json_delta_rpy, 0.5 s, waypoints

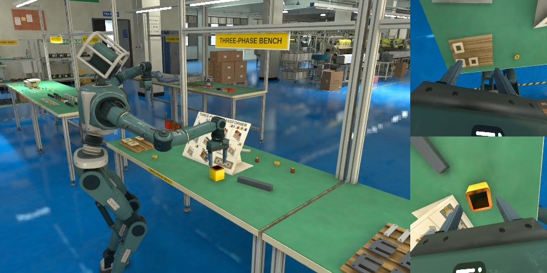R 544 -379 895, 0 1 -100, -97 -23 0, 77. L 318 289 1124, 0 0 -100, 0 -100 0, 71. Base. Camera -32 -1750 1506, 33 89 -30, 94 -35 0

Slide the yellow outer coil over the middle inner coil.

{"right": {"position": {"x": -1.3, "y": 1.7, "z": -41.4}, "rotation": {"roll": 0.0, "pitch": 0.0, "yaw": 0.5}}, "left": {"position": {"x": 0.1, "y": 0.0, "z": -0.1}}, "base": {"forward": 0.0, "left": 0.1, "turn_left": 0.0}}
